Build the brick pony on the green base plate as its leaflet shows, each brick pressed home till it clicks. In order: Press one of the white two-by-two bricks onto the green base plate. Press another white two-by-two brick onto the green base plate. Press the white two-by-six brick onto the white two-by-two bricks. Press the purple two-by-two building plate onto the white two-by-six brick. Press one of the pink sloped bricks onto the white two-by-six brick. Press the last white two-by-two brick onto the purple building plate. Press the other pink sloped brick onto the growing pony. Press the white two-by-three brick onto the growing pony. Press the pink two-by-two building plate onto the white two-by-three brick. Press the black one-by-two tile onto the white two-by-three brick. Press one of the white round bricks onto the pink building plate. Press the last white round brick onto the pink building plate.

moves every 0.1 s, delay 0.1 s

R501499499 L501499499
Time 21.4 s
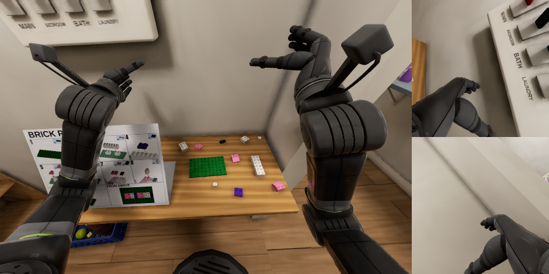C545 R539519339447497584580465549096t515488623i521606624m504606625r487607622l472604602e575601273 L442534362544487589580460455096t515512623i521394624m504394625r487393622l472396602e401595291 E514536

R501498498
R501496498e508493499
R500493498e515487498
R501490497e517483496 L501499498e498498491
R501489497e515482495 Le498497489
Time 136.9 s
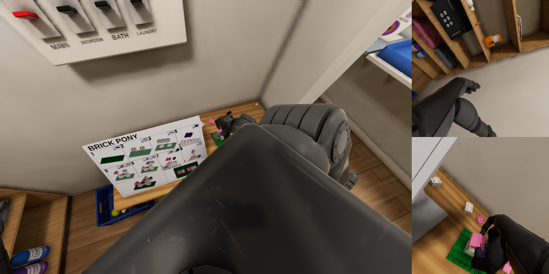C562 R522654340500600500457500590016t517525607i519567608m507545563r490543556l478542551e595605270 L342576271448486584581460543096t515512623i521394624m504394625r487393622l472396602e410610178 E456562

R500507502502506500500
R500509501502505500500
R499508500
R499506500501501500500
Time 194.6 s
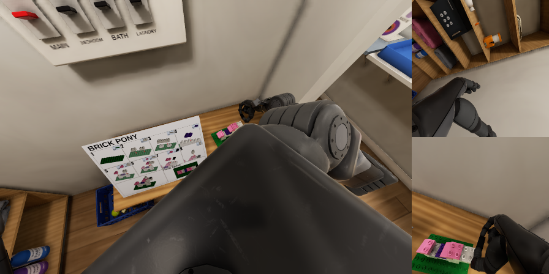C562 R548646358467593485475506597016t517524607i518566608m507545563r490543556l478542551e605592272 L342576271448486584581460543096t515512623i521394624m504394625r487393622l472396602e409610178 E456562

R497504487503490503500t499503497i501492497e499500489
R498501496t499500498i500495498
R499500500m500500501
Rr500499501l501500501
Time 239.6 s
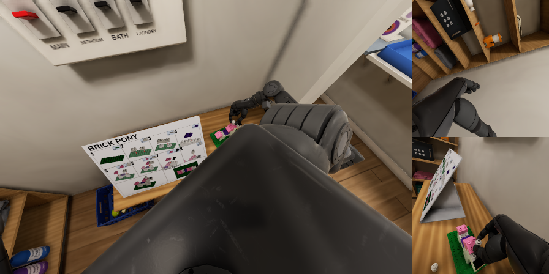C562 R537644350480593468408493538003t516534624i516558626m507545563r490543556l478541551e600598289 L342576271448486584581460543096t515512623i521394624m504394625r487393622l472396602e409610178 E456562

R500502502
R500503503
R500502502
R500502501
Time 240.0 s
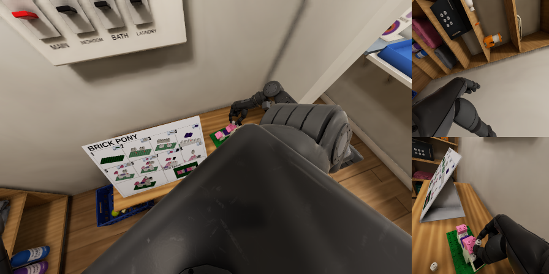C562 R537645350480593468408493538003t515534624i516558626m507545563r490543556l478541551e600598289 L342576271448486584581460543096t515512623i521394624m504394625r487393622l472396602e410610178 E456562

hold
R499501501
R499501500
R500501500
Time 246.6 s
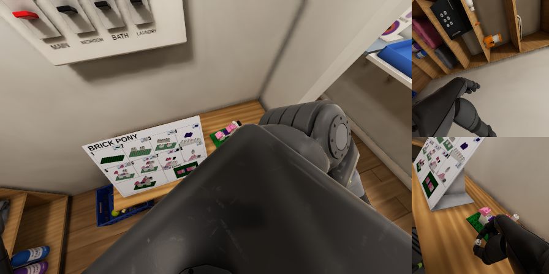C562 R543660325478596482421493561003t515534623i517559625m507544563r490541557l478541551e594599249 L342576271448486584581460543096t515512623i521394624m504394625r487393622l472396602e410610179 E456562

R502465514500474500500r499502499
R501472518500468500500
R500480520499467500500
R496487522498466500500
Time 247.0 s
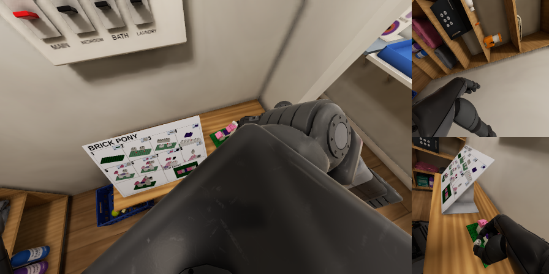C562 R544646329485596477405493532003t515534623i517559625m507545562r490543556l478541551e604593266 L342576271448486584581460543096t515512623i521394624m504394625r487393622l472396602e409611179 E456562

R491491525498467500500
R488490526499467500500t503515495
R487486526500468500500
R490488522500474500500
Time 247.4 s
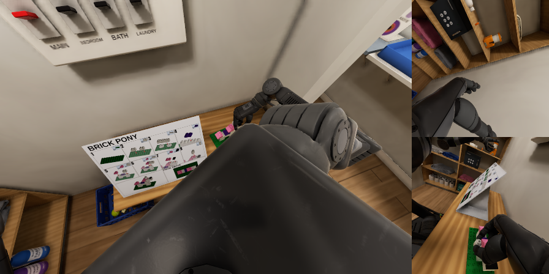C562 R542641339498596471402493483003t515534623i517559625m507545562r490543556l478541551e604590295 L342576271448486584581460543096t515512623i521394624m504394625r487393622l472396602e409610178 E456562

R493492516501482500500
R496497508501490500500
hold
R499499499500500500500
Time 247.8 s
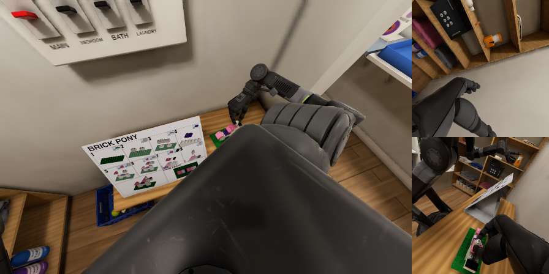C562 R539638346506596472410493456004t516534623i517559625m507545562r490543556l478541551e600586312 L342576271448487584581460543096t515512623i521394624m504394625r487393622l472396602e410610178 E456562

R499499499
R499500500
R499503500
R499506500499500499500
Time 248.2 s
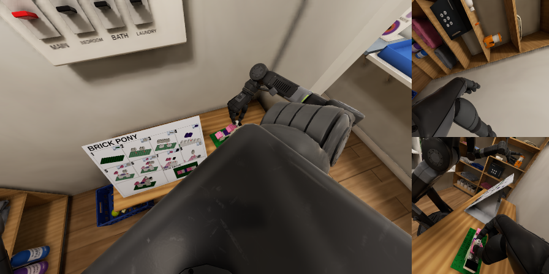C562 R539638346506596472411493455004t516534623i517559625m507545562r490543556l478541551e600586312 L342576271448486584581460543096t515512623i521394624m504394625r487393622l472396602e410610178 E456562

R499509500
R499509500
R499508500
R499507501
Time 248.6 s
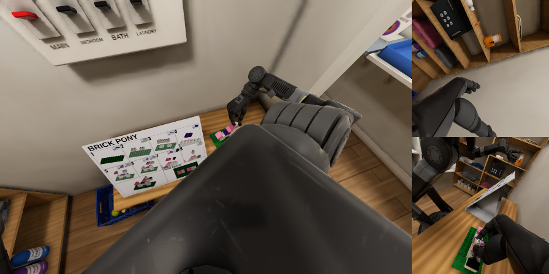C562 R539642346507596471411493455004t516534623i517559625m507545562r490543556l478541551e599587312 L342576271448487584581460543096t515512623i521394624m504394625r487393622l472396602e410610178 E456562

R498505502
R498502501
R499501501
R499501500
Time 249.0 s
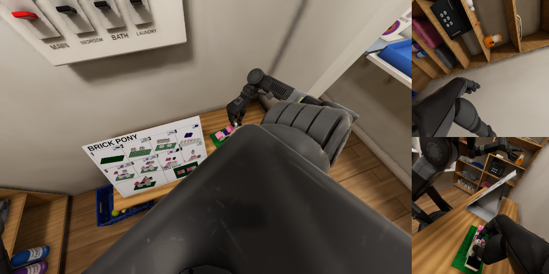C562 R539644346507596471411493455004t516534623i517559625m507545562r490543556l478541551e598588313 L342576271448486584581460543096t515512623i521394624m504394625r487393622l472396602e410610178 E456562

R499502500
R499502500
R500503500
R500504500
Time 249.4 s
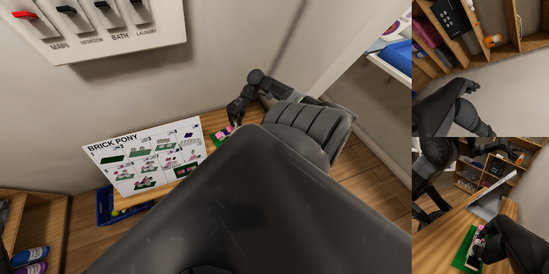C562 R539645346507596472411493455004t516534623i517559625m507545562r490543556l478541551e598588313 L342576271448486584581460543096t515512623i521394624m504394625r487393622l472396602e410610178 E456562

R500504500
R501505500
hold
hold
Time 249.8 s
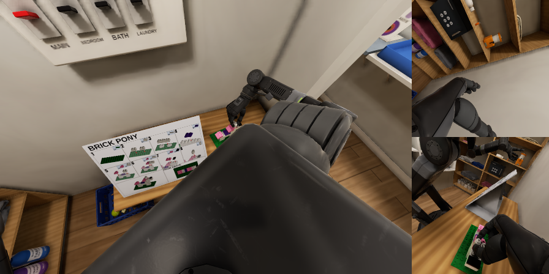C562 R539645347507596472411493455003t517534623i517559625m507545562r490543556l478541551e598588313 L342576271448486584581460543096t515512623i521394624m504394625r487393622l472396602e410611178 E456562

hold
R500503500
R499501500
R499500500
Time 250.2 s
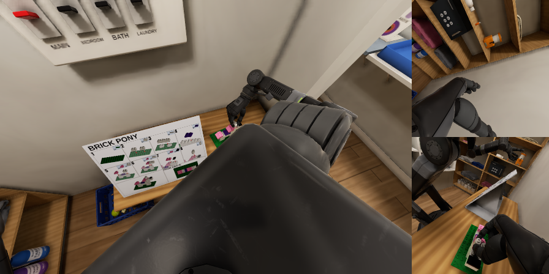C562 R539645347507596472411493455003t517535623i517559625m507545562r490543556l478541551e598588313 L342576271448486584581460543096t515512623i521394624m504394625r487393622l472396602e410611178 E456562

R500499501
hold
hold
hold
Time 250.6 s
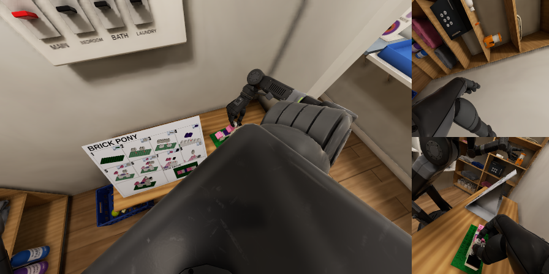C562 R539645347507596472411493455003t517534623i517559625m507545562r490543556l478541551e598588313 L342576271448486584581460543096t515512623i521394624m504394625r487393622l472396602e410610178 E456562

Rt500514496
hold
R500500501
hold
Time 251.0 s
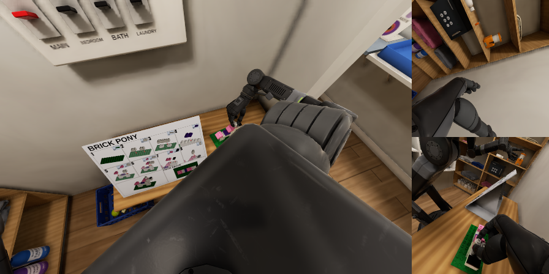C562 R539645347507596472411493455003t517534624i517559625m507545562r490543556l478541551e598588313 L342576271448486584581460543096t515512623i521394624m504394625r487393622l472396602e410610178 E456562

R499502501
R499502500
R500503500
R500503500
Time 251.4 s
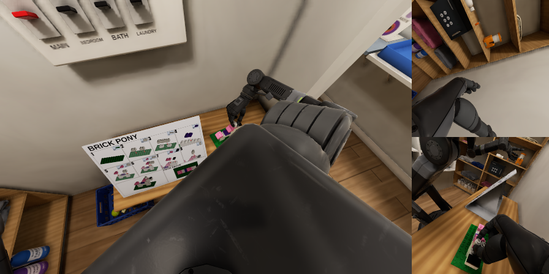C562 R539645347507596471411493455003t516534624i517559625m507545562r490543556l478541551e598588313 L342576271448486584581460543096t515512623i521394624m504394625r487393622l472396602e410610178 E456562

hold
hold
R499499500
hold
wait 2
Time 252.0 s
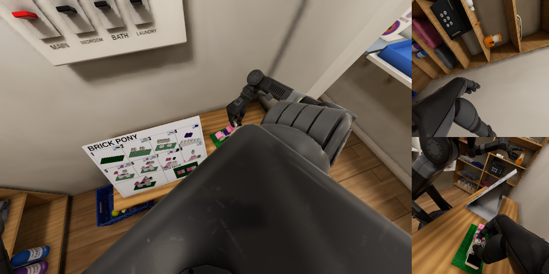C562 R539646347507596472411493455003t516534624i517559625m507545562r490543556l478541551e598588313 L342576271448487584581460543096t515512623i521394624m504394625r487393622l472396602e410610178 E456562

Rt501512496i501487495
R499500500t500505498i500494498
R499501500t500499500i500501500
Rt500499500
Rt500499500i500502500
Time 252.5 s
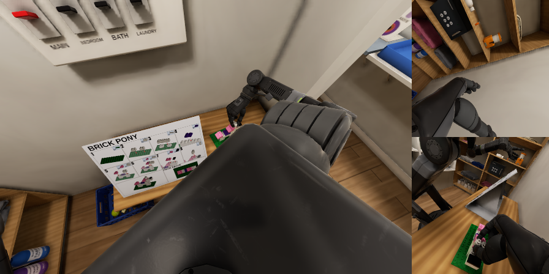C562 R539646347507596472411493455005t516533624i516560625m507545562r490543556l478541551e598588313 L342576271448486584581460543096t515512623i521394624m504394625r487393622l472396602e410610178 E456562

Rt500498500i500502500
Rt500495500i500505500m500500501
Rt500495500i500506500m500500502r500499502l501498503
Ri499507500m500498507r500498506l500498505
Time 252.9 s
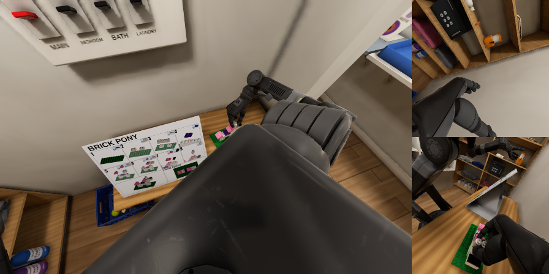C562 R539646347507596472411493455010t516529624i516564625m507545563r490543556l478541551e598588313 L342576271448486584581460543096t515512623i521394624m504394625r487393622l472396602e410610178 E456562

Rt500498500i499503500m500499508r500498505l500499504
Rm500499508r500498504l500500502
Rt499499501m500500505r500498503l501500502
Rr500499503
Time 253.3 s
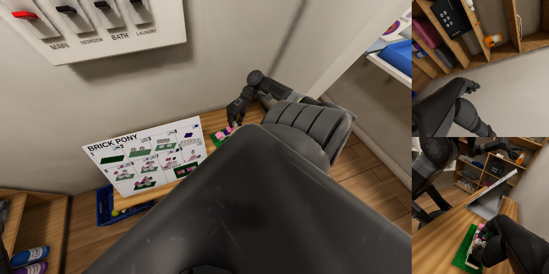C562 R539646347507596472411493455015t516527624i515569625m507543572r490540561l478540556e598588313 L342576271448486584581460543096t515512623i521394624m504394625r487393622l472396602e410610178 E456562

R499498499m500500502
Rr500500502l500500502
Rr500500502
R499499500t500498500i499501501l500500502
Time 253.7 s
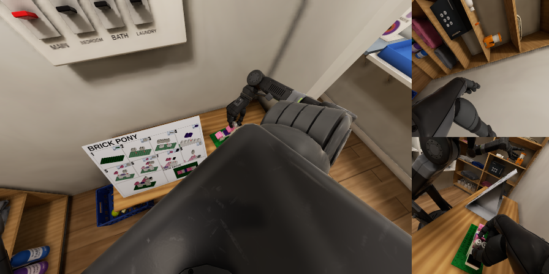C562 R539646346507596472411493455015t515526625i515569625m507543574r490539564l478539558e598588313 L342576271448486584581460543096t515512623i521394624m504394625r487393622l472396602e410610178 E456562

R499492500t500492500i499507501r500501501
R499484500t500487499i500512500
R499475498t500486500i500514500
R500468495
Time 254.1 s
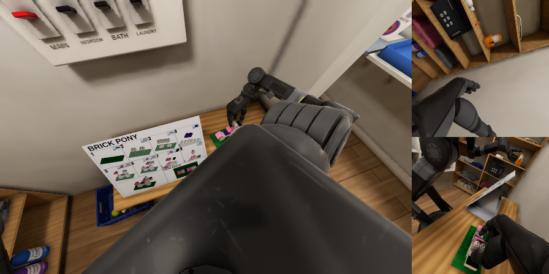C562 R539642346507596472411493456029t515517624i515577626m507543574r490540566l478539559e599587313 L342576271448487584581460543096t515512623i521394624m504394625r487393622l472396602e410610178 E456562

R500465488
R500464480
R500462475499501500500
R501460474
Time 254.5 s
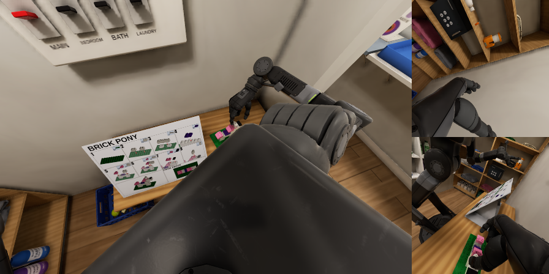C562 R539627340507596472411494456039t515510625i515584626m507543574r490540566l478539559e602584309 L342576271448486584581460543096t515512623i521394624m504394625r487393622l472396602e410610178 E456562

R501468477
R500481482
R500492490
R499497496
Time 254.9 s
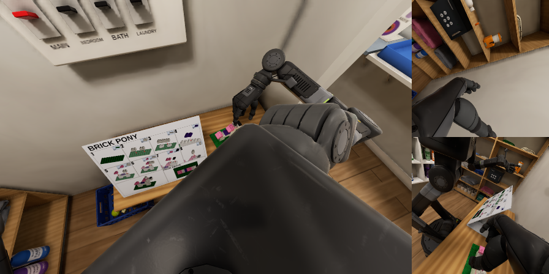C562 R540616332507596472410493456040t515510625i515584626m507543574r490540566l478539559e605584303 L342576271448486584581460543096t515512623i521394624m504394625r487393622l472396602e410610178 E456562

hold
hold
hold
hold
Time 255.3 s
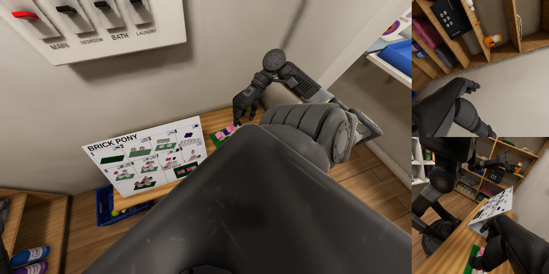C562 R540615331507596471410493456040t515510625i515584626m507543574r490540566l478539559e605584302 L342576271448486584581460543096t515512623i521394624m504394625r487393622l472396602e410610178 E456562

hold
hold
hold
hold
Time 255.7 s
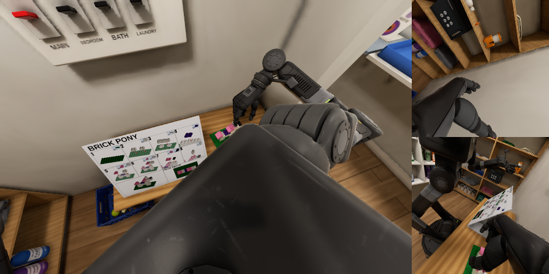C562 R540615331507595471410493456040t515510625i515584626m507543574r490540566l478539559e605584302 L342576271448486584581460543096t515512623i521394624m504394625r487393622l472396602e410610178 E456562

done
